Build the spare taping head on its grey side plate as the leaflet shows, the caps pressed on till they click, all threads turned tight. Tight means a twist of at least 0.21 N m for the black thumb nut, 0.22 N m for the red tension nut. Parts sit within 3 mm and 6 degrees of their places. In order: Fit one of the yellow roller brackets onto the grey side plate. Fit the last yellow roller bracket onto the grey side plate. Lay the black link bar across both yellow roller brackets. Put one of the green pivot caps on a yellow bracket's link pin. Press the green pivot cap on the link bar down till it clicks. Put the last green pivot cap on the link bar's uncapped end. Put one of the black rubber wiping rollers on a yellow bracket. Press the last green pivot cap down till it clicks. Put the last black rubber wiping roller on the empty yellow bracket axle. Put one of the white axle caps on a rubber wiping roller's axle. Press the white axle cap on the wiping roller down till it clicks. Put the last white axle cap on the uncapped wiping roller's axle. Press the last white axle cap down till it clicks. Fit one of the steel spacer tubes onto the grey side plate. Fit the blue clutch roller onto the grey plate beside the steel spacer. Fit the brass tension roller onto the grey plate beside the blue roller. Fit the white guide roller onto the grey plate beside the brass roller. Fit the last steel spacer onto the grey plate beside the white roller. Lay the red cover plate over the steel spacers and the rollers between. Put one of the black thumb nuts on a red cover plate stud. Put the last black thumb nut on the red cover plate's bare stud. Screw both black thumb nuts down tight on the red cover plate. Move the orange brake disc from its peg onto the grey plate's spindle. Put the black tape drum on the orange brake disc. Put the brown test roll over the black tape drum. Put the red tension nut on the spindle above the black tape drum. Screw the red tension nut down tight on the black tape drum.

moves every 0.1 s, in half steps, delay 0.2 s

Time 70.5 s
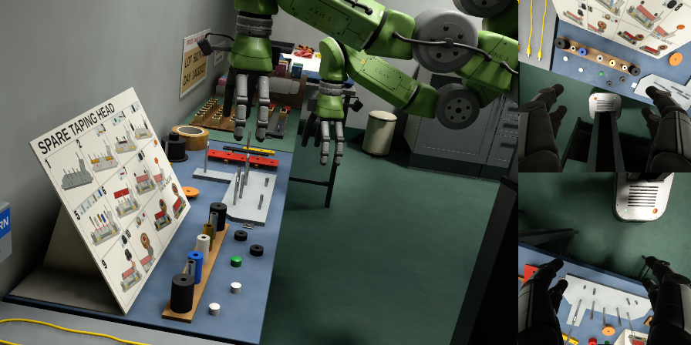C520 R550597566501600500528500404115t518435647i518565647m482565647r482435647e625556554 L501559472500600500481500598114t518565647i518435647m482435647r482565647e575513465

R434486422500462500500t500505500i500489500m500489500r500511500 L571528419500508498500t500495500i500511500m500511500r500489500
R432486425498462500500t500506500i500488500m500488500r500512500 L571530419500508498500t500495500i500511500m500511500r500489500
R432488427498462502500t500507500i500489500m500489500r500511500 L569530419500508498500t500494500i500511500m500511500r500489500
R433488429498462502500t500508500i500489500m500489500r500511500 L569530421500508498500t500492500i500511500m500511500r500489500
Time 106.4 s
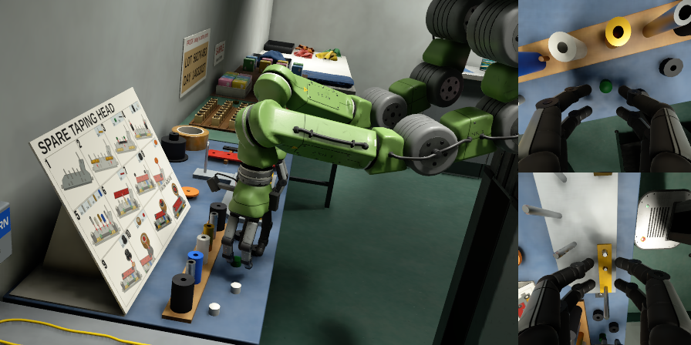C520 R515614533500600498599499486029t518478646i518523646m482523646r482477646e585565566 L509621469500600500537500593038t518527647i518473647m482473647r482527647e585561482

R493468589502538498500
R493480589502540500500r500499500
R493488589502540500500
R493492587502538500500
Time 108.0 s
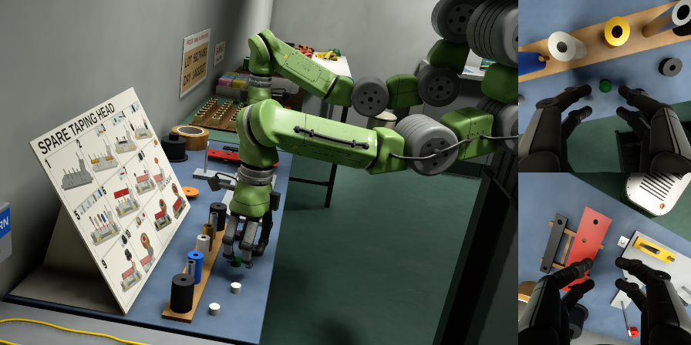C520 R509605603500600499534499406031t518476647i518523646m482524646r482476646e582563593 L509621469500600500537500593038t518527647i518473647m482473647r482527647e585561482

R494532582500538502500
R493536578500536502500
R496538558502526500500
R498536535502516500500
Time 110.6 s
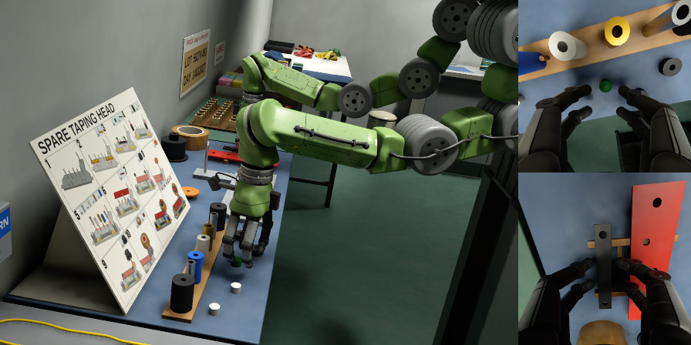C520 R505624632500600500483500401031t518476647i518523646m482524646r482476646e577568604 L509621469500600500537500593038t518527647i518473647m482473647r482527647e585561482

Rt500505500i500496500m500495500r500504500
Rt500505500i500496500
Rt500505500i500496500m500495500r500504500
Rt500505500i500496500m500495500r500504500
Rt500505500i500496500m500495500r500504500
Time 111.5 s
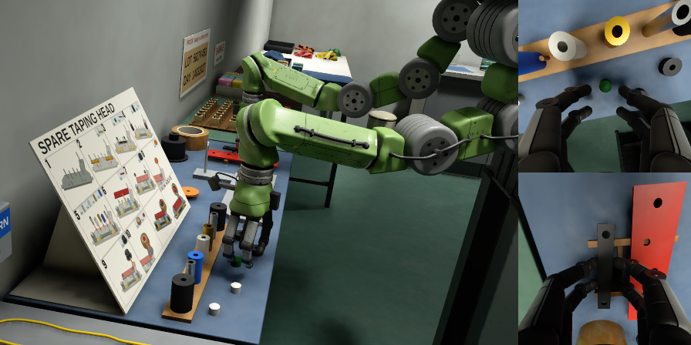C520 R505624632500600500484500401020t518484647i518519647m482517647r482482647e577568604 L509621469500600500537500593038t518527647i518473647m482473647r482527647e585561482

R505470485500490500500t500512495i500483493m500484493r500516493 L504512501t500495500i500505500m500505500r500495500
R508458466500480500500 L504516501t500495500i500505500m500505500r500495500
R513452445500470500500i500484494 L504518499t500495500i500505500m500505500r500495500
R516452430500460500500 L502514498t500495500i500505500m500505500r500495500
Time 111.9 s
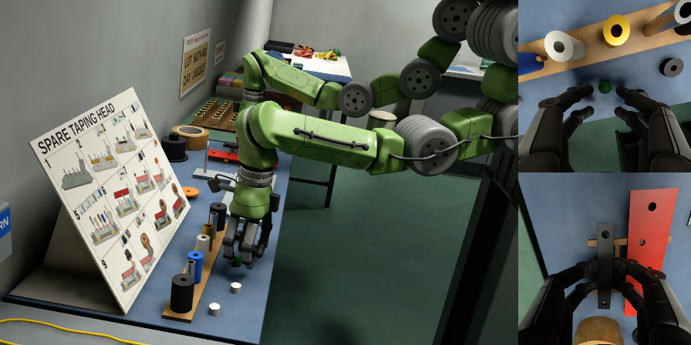C520 R505622631500600500486500401017t518484646i518518646m482516646r482483646e577568603 L509622469500600500537500593031t518523647i518476647m482476647r482524647e585562482

R516456420500452498500 L502510498t500495500i500505500m500505500r500495500
R516460416500450498500 Lt500495500i500505500m500505500r500495500
R516466416500450498500 Lt500500499i500501500m500505500r500495500
R516472416498450498500 Lt500501500m500505500r500495500
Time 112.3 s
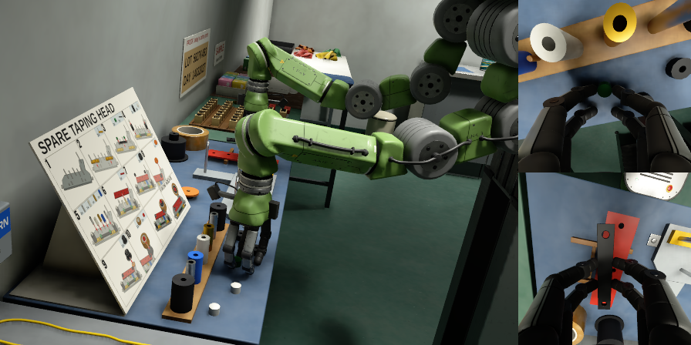C520 R508612619499600500511500401017t518485646i518518646m482516646r482483646e581566597 L509625469500600500537500593020t518518647i518482647m482482647r482518647e585563482

R516474416498450498500 Lm500505500r500495500
R516478416500452500500 Lm500505500r500495500
R516482416500452500500 Lm500505500r500495500
R518486416498452498500 Lm500505500r500495500
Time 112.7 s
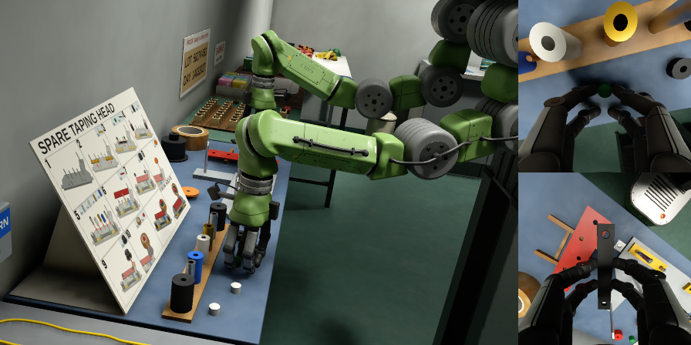C520 R511605600500600500547500412017t518485646i518518646m482516646r482483646e585564589 L509626469500600500537500593019t518518647i518482647m482487647r482513647e585563482

R518490418498452498500 Lm500505500r500495500
R516496418498452500500 Lt500494498i500507498m500505498r500495498
R516502418500450500500 Lt500490496i500513495m500511494r500489494
R514510418500450500500 Lt500487495i500518493m500515491r500485491
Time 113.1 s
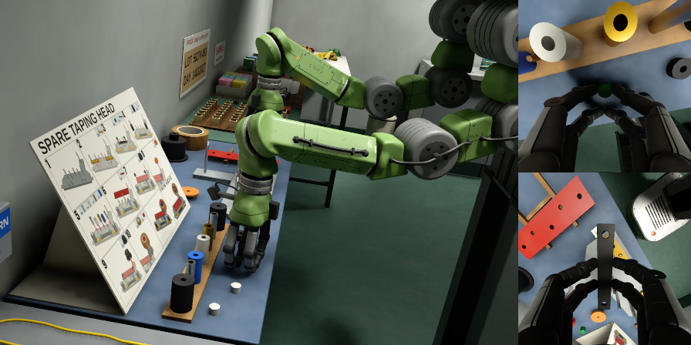C520 R514601579500600500579500438017t518485646i518518646m482516646r482483646e588561583 L509626469500600500537500593020t518518647i518482647m482493647r482507647e585563482

R516524420498454498500
R516542430498460500500
R512556443498466500500e509522484 Lm500514493r500486493
R508556466498478500500
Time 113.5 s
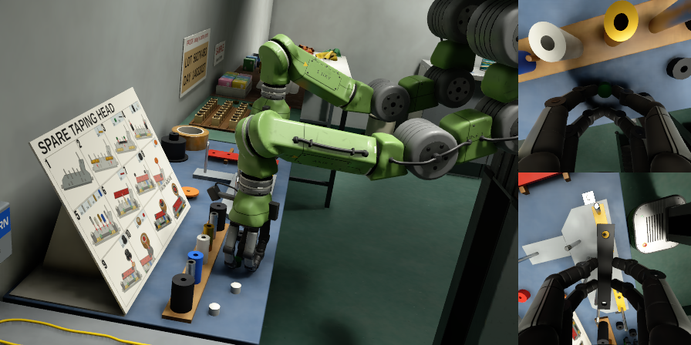C520 R517604561501600500596499471017t518485646i518518646m482516646r482483646e589562577 L509626469500600500537500593016t518516646i518484646m482495645r482505645e585563482

R504544487
R502524498
hold
hold
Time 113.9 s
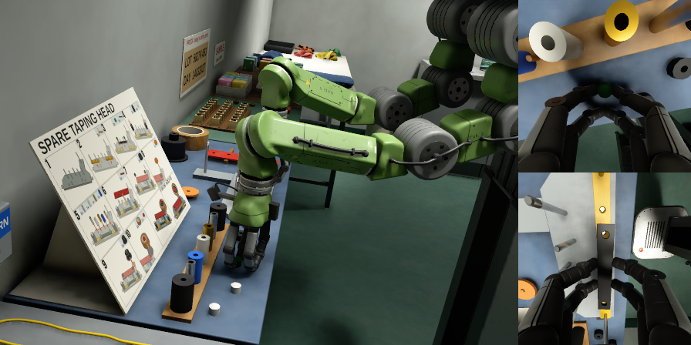C520 R519616553501600500599499488017t518485646i518518646m482516646r482483646e591567575 L509626469500600500537500593015t518516646i518484646m482495645r482505645e585563482

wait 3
R502500502
R503500504 L503498504
hold
hold
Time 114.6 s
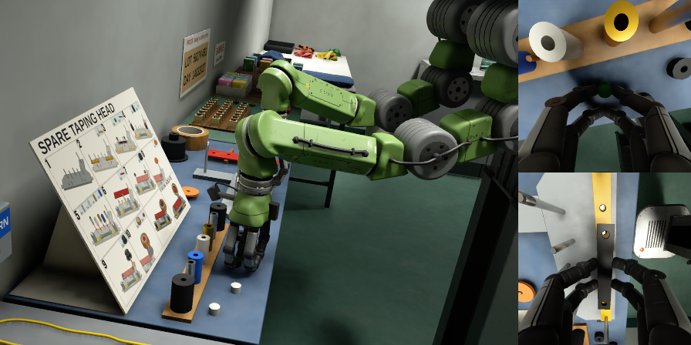C520 R518617553501600500599499488017t518485646i518518646m482516646r482483646e591567575 L509626469500600500537500593015t518516646i518484646m482495645r482505645e585563482

R502498502500498500500
hold
R502500502
R502502502500496502500
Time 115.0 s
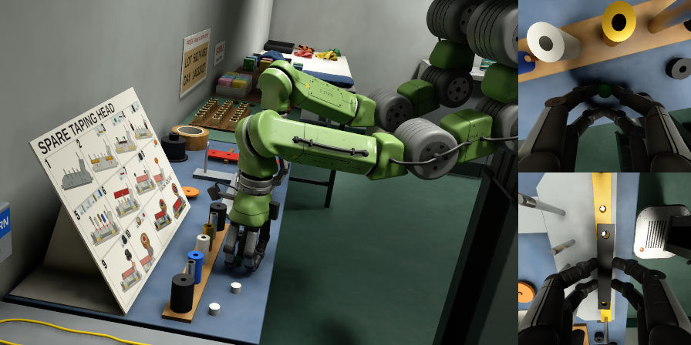C520 R519617553501600500599499488017t518485646i518518646m482516646r482483646e591567575 L509626469500600500537500593015t518516646i518484646m482495645r482505645e585563482

R504504501501494504500
R504504501
R502504502500498502500
R502506500
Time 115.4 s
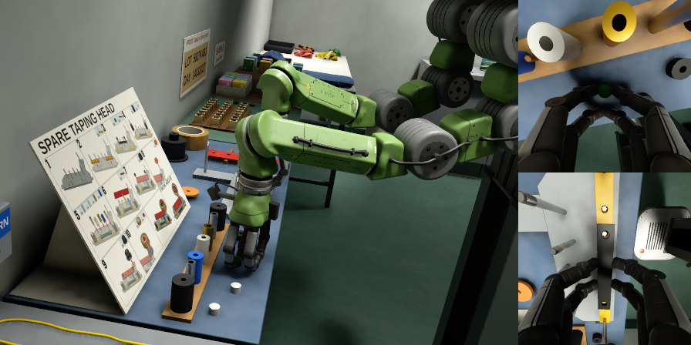C520 R519617553500600500600500491017t518485646i518518646m482516646r482483646e592568575 L509626469500600500537500593015t518516646i518484646m482495645r482505645e585563482

R502506500
R502506502
R502506502
hold
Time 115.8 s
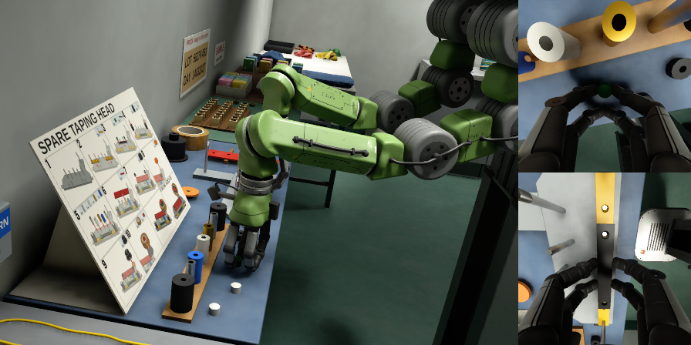C520 R519619553499600500600501492017t518485646i518517646m482516646r482483646e592569575 L509626469500600500537500593015t518516646i518484646m482495645r482505645e585563482

hold
hold
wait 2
R502504502
R502510502
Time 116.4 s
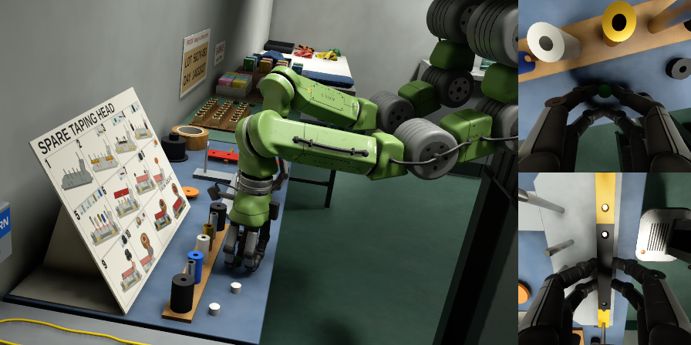C520 R519620553499600500600501492017t518485646i518517646m482516646r482483646e593569575 L509626469500600500537500593015t518516646i518484646m482495645r482505645e585563482

R502510502
R502508502
hold
hold
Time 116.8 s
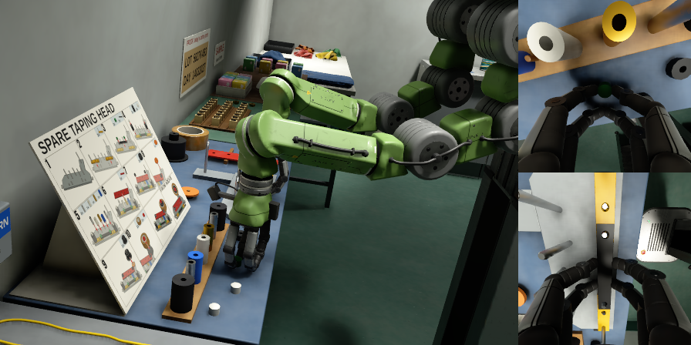C520 R519622553499600500600501492017t518485646i518517646m482516646r482483646e593570575 L509626469500600500537500593015t518516646i518484646m482495645r482505645e585563482

hold
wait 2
R502500500t500506498i500492497m500492497r500508497 L503484506500498500500
R502500500500498500500t500499500i500499500m500499500r500501500 L505466515500494500500
Ri500501500m500501500r500499500 L506454535500486500500
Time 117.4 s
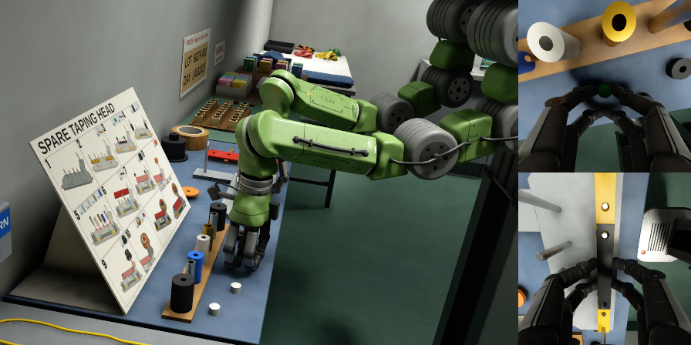C520 R519622553499600500600501492017t518485646i518517646m482516646r482483646e593570575 L509625469500600500537500593015t518516646i518484646m482495645r482505645e585563482

R502498502t500498500i500501500m500502500r500499500 L510448555500478500500
R502484502t500498500i500502500m500502500r500498500 L513446573500470500500
R503468506498502500500t500497500i500503500m500503500r500498500 L515448585500464500500
R502450522t500497500i500504500m500503500r500496500 L516454589500464498500
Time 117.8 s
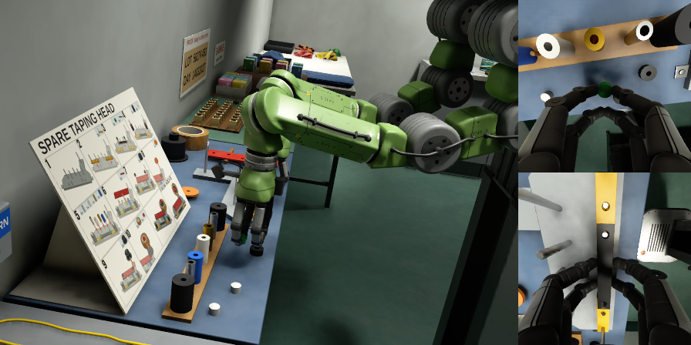C520 R519622553499600501600501492021t518482647i518519646m482518646r482481646e593570575 L511615478500600500525500597015t518516646i518484646m482495645r482505645e587561484

R503440538t500496500i500502500m500504500r500498500 L515460587502464498500
R503436554i500501500r500498500 L513466587502464500500
R503434564502500498500 L514470589500464500500
R501438565 L516476589500464500500
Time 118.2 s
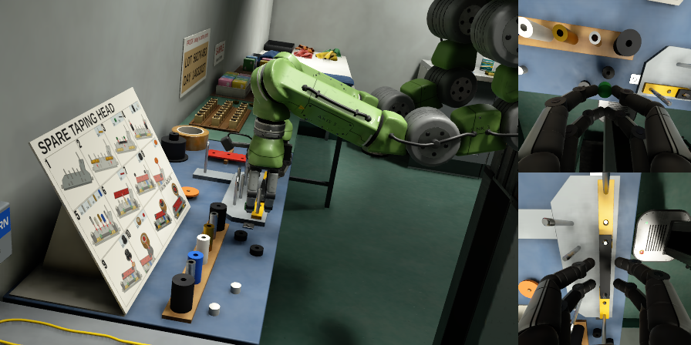C520 R519610559499600500600501492028t518478647i518522646m482521646r482478646e593566577 L514606497500600500497500600015t518516646i518484646m482495645r482505645e589559489

R500448561 L515482587502464500500
R503466550 L515488587502464500500
R504482536500500498500 L513494587502464500500
R501492520 L515506587502464500500
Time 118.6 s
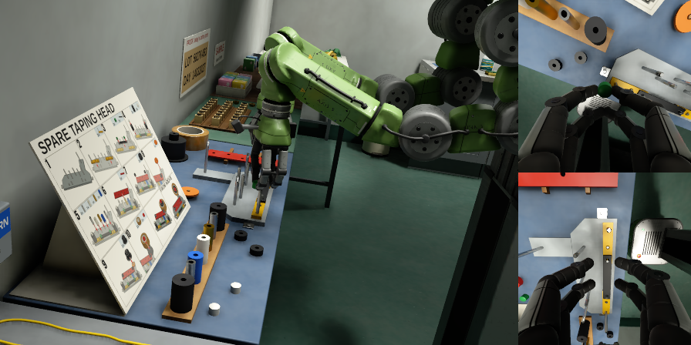C520 R519598572499600500600501491029t518477647i518522646m482523646r482477646e593559581 L517601516500600500470500596015t518516646i518484646m482495645r482505645e588558494

L514518583500464500500
L512540571500468500500
L510556557502476500500
L508556535502486502500
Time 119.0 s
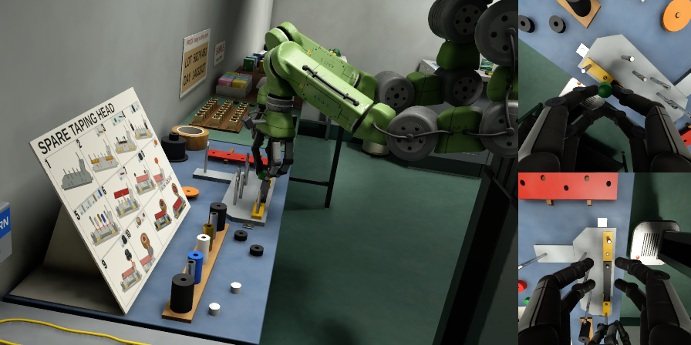C520 R519597576500600499600500492029t518477647i518522646m482523646r482477646e593557582 L519604535500600499446501584015t518516646i518484646m482495645r482505645e586561500

L504544513502494502500
L502524502
L502508498
hold
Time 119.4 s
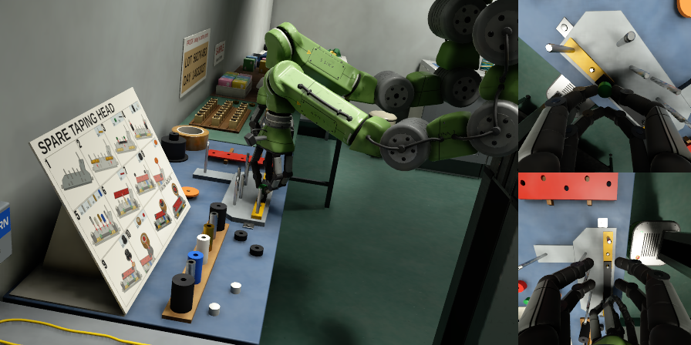C520 R519597576500600500600500492029t518477647i518522646m482523646r482477646e593557582 L521615542500600500438501579015t518516646i518484646m482495645r482505645e585568503

hold
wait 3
R504498497 L502498498
hold
hold
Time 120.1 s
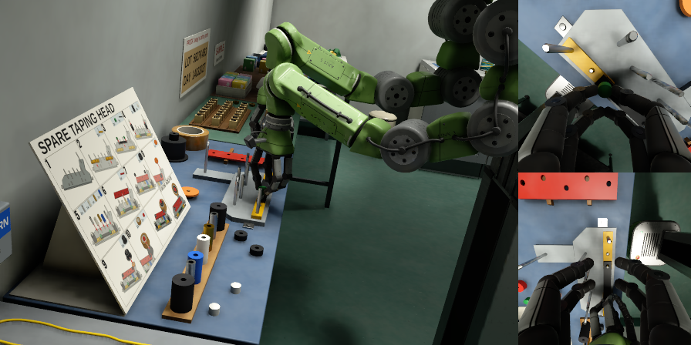C520 R519597576500600500600500492029t518477647i518522646m482523646r482477646e593557582 L520616542500600500438500579015t518516646i518484646m482495645r482505645e586568503

L502500498
hold
hold
L502500500502500498500
L502502500504500497500
